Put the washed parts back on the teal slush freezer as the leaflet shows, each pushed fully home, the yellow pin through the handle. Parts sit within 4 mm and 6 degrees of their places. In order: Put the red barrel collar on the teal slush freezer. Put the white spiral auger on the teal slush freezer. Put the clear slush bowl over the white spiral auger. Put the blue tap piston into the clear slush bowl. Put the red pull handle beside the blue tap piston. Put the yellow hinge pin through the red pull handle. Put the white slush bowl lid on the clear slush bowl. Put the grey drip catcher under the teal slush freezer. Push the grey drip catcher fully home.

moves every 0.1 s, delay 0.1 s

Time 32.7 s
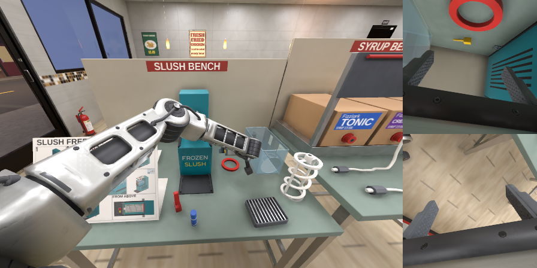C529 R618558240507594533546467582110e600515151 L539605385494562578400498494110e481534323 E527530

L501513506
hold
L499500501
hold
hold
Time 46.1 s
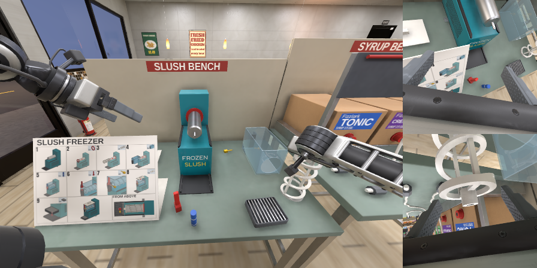C529 R598579344556564552432500573096e605546254 L448539337545570555587480454110e380545270 E527530

R500500500500500500460
R500500500500500500460
R500500500500500500460
R500500500500500500460
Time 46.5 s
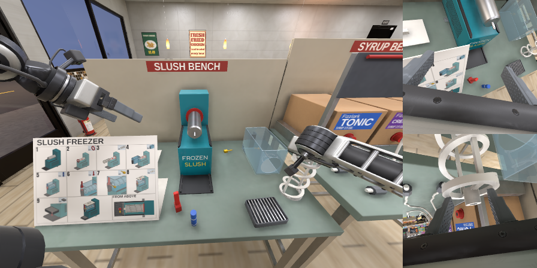C529 R598579344556564552432500573042e605546254 L448539337545570555587480454110e380545270 E527530

hold
hold
hold
R500493500
R501485500
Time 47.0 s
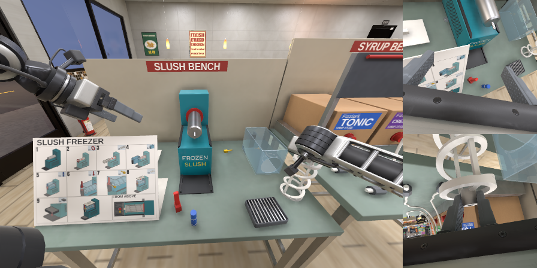C529 R598579344556564552432500573022e605546254 L448539337545570555587480454110e380545270 E527530

R507474498501500501500
R512467495503501503500
R514469491508505511500
R512476489513508518500
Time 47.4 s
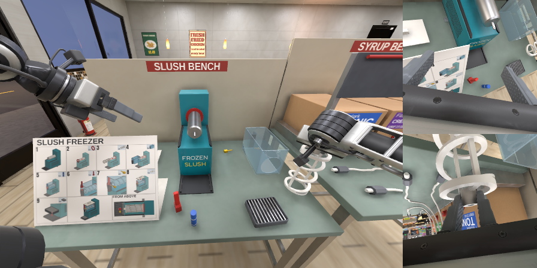C529 R602568343554565554433495574022e607542252 L448539337545570555587480454110e380545270 E527530

R507482488515510522500
R499486487515510523500
R492489487513510524500
R488491487512511524500e507511487
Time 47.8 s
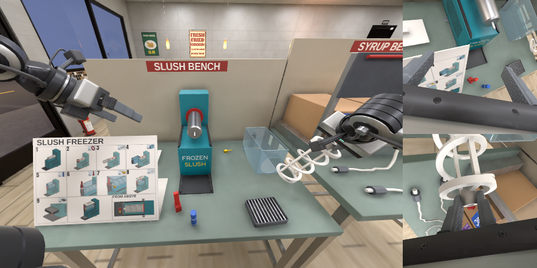C529 R603561337540568561452459577022e613543243 L448539337545570555587480454110e380545270 E527530

R484492488511511525500e505513489
R482495487510511525500e504513490
R479496487509511526500
R477497487508511526500
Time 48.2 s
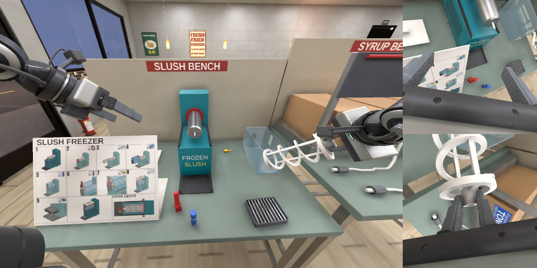C529 R596557332524570567485434574022e616547238 L448539337545570555587480454110e380545270 E527530

R474497488507510526500
R472498488505510526500
R471499488504511527500
R470500488503511528500
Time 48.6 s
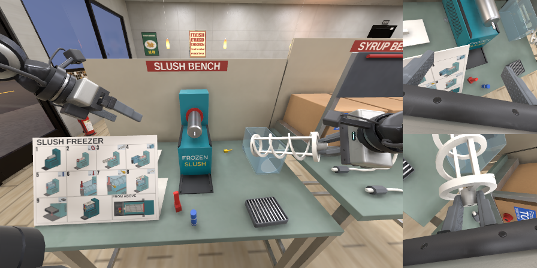C529 R585556326508569572524429566022e616553235 L448539337545570555587480454110e380545270 E527530

R469500488502510528500
R467501488501510527500
R465502489500510527500
R465502489499510528500
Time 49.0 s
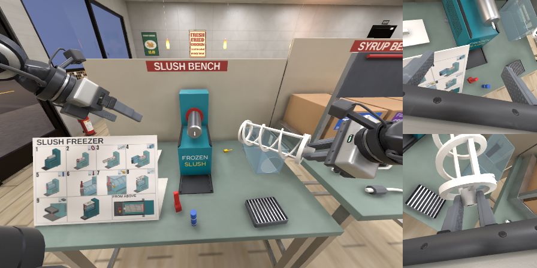C529 R571557321491567574560445558022e615559235 L448539337545570555587480454110e380545270 E527530

R464502489498509528500
R463503490497509528500
R462504491496509528500
R462504491494508528500e481525507
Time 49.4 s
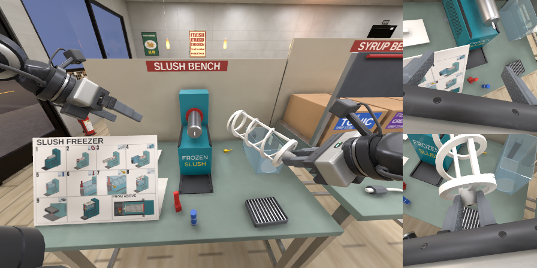C529 R555558317474562574585478548022e610568236 L448539337545570555587480454110e380545270 E527530

R461505491493507527500
R459506491493507527500
R459506492492507527500
R458506493490507527500
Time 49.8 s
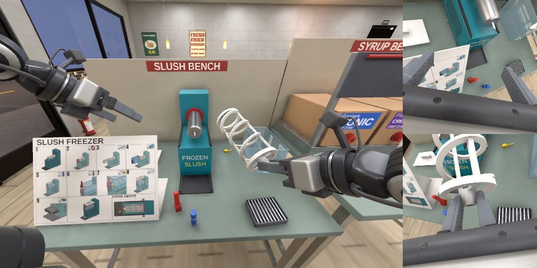C529 R538560313458556572590519538022e602578239 L448539337545570555587480454110e380545270 E527530

R457507494489506527500
R456508495489505526500
R455509497488504526500
R455510499487504526500
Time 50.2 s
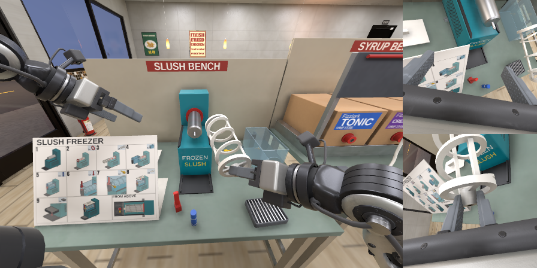C529 R519564311443548567578558524022e589589241 L448539337545570555587480454110e380545270 E527530

R454512502486504525500
R455513505486503522500
R463511506490501515500
R475508506496501508500
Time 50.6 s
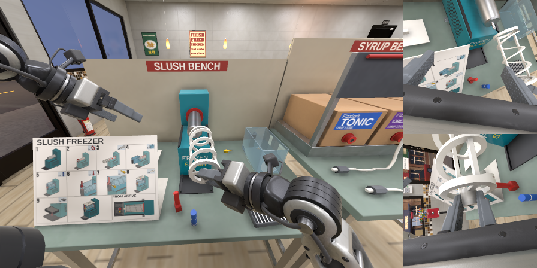C529 R500569312431539561553585506022e571599240 L448539337545570555587480454110e380545270 E527530

R487505504
R496501501500500500500
hold
hold
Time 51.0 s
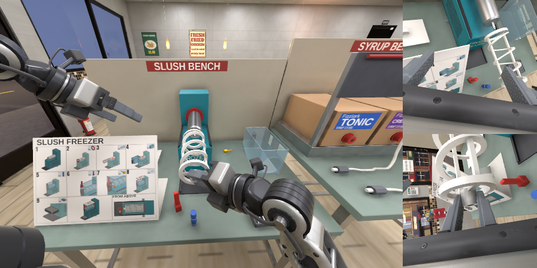C529 R495570314430538561550587503022e565601240 L448539337545570555587480454110e380545270 E527530

R501499510
R500499521501501500500
R500499524
R500499522
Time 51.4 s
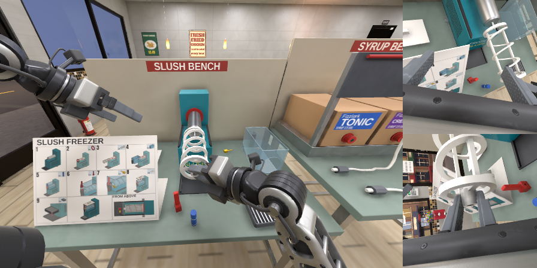C529 R495570319431538561550587503022e565599242 L448539337545570555587480454110e380545270 E527530

R500499520
R499500522
R499499530
R498499540
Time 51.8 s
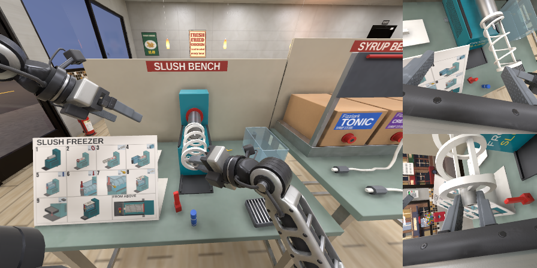C529 R495570329431538561550587503022e563596248 L448539337545570555587480454110e380545270 E527530

R498499546
R498500547e494475525
R498500548e497471526
R498500547e498467526
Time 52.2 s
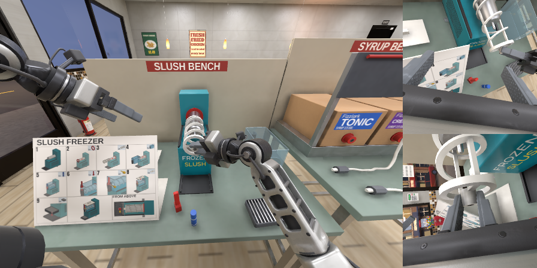C529 R494570349430538561550587503022e561587258 L448539337545570555587480454110e380545270 E527530

R499499539e499469522
R499499529e499474516
R500500520e499481511
R500500514500501500500e498485508
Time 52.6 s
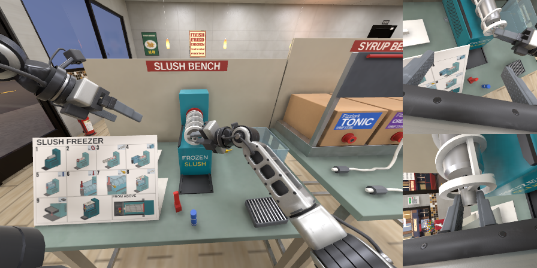C529 R493570364430538561550587503022e560574267 L448539337545570555587480454110e380545270 E527530

R500499512e498487506
R500499511e497488506
R500500507
hold
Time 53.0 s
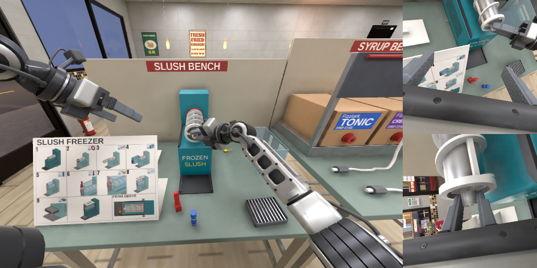C529 R493570369431538561550587503022e558568271 L448539337545570555587481454110e380545270 E527530

hold
R501500502
R500500501501501500522
hold
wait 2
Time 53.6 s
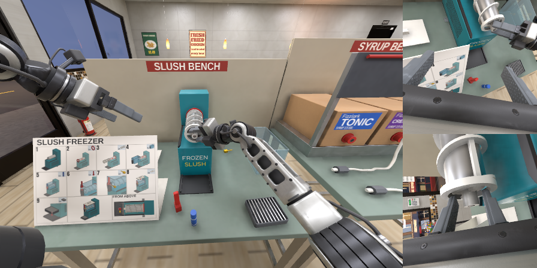C529 R493570369431538562550587503044e559568271 L448539337545570555587480454110e380545270 E527530

R500500498
R501499492
R501498485
R501496475
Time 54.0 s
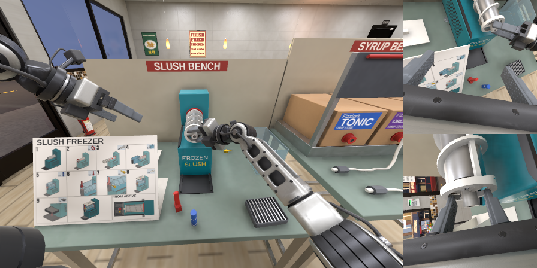C529 R493570367431538562550587503044e560569270 L448539337545570555587480454110e380545270 E527530

R501495470
R501495473
R500496480
R499497489
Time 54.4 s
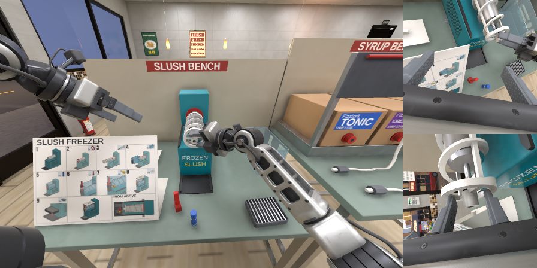C529 R494568356432538562550586502044e567575265 L448539337545570555587480454110e380545270 E527530

R499497495
hold
hold
R498496499
R498492499e499495500 L500495499e500495500
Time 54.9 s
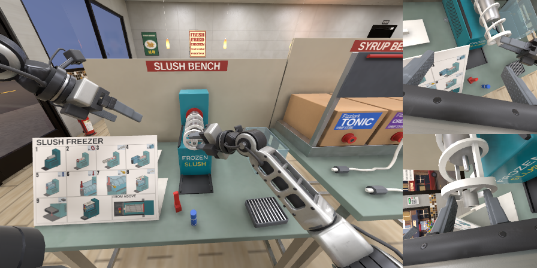C529 R494568354432538562550586502044e568576264 L448539337545570555587480454110e380545270 E527530

R498485499e500488500 L500487499e500487500
R498475499e500481501 L500480499e500480501
R500471499e500477502 L500475499e501478503
R498465499e500476502 L500475499e501478503
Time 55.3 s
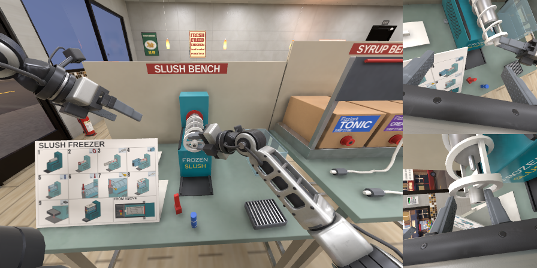C529 R494569353432540562551586501047e568576264 L448538337545570555587480454110e380545270 E527530

R496458498504499504500e499476502 L499477498e500479500
R497475498e499480500 L498479498e500479499
R501484502e500483499 L500482502e500480499
R502485501e500483499 L501483501e500482499
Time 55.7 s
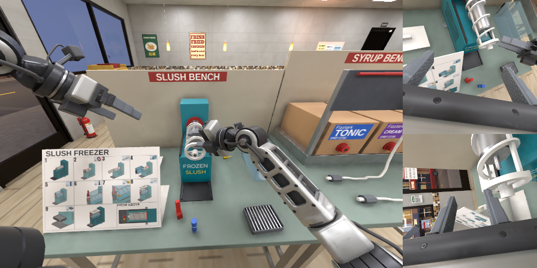C529 R493565353431538562550587503044e568575265 L448537337545570555587480454110e380544272 E527530

R501488500e500485497 L500487499e499483496
hold
hold
L500500501
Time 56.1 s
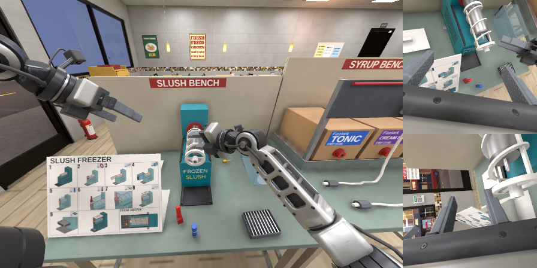C529 R493567354431537562549587503044e568576265 L448539337545570555587480454110e380545270 E527530

hold
hold
B500500501
B500500506
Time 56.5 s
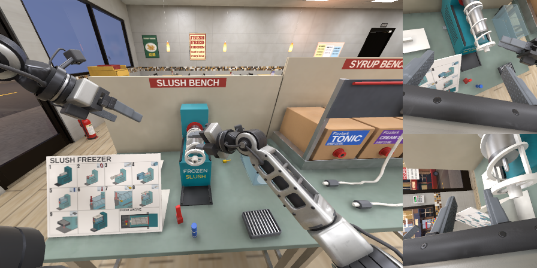C529 R494567354431537562550587503044e568576264 L448539337545570555587480454110e380545270 E527530

B500500514
B500500524
R499500500 B500500533
B500500541
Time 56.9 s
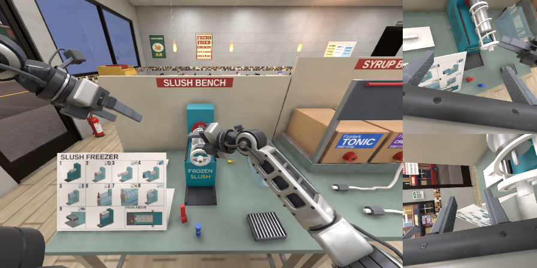C529 R493567354431537562549587503044e568576263 L448539337545570555587480454110e380545272 E527530

R499500500 L499500499 B500500549
B500500556
R499500500 L499500500500499500500 B500500563
B500500568
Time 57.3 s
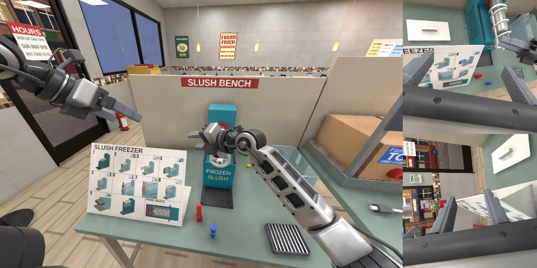C529 R493567354431537562550587503044e569576263 L448539337545570556587480454110e381545273 E527530

B500500573
B500500577
R499499499 L499499499 B500500580
B500500581
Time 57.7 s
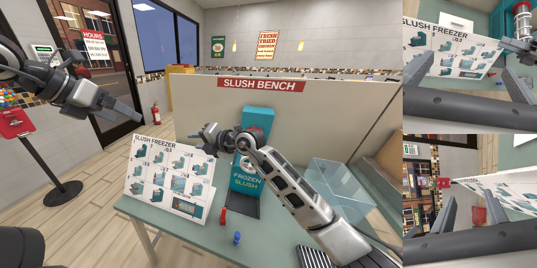C529 R493568354431537562550587503044e569576262 L448539337544570556587480455110e381545273 E527530

B500500582
B500500581
B500500580
B500500578
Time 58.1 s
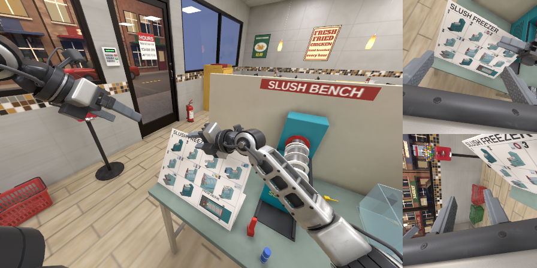C529 R493567354431538562550587503044e569576262 L448539337545570556587480455110e381545273 E527530

R501500500 B500500574
B500500570
L501500500 B500500564
B500500558
